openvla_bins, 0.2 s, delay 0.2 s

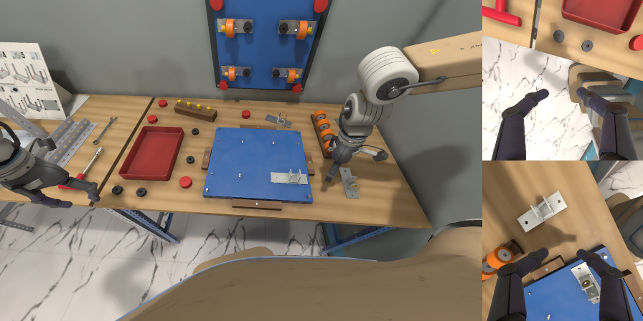R 291 32 548, 14 59 80, -61 69 -40, 45, tips 0 -31 146, 0 31 147. L -391 98 422, 0 58 81, 97 -20 14, 45, tips 0 31 146, 0 -30 146. Base. Camera 555, 0 -58 -81

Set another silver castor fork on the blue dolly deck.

149 131 129 118 113 96 91 128 128 128 128 128 128 128 128 128 128 128 128 91 128 128 128 128 128 128 128 128 128
